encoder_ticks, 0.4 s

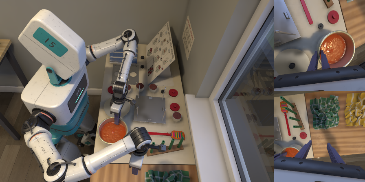R joints 115 37 -97 76 -72 103 -140, 520 -241 237, 0 0 -100, 0 -100 0, 68. L joints 115 27 -111 122 105 -59 87, 336 27 78, -1 -21 -98, -2 -98 21, 13. Torso joints 249. Base. Camera 558 -571 1172, -12 61 -78, 97 25 5
3360,2472,947,2918,1225,3221,454,68,3353,2356,780,3439,3244,1380,3036,13,249,0,0,2048

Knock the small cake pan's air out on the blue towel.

3361,2473,947,2920,1225,3220,454,68,3409,2587,788,3530,3309,1286,2840,0,249,0,0,2048
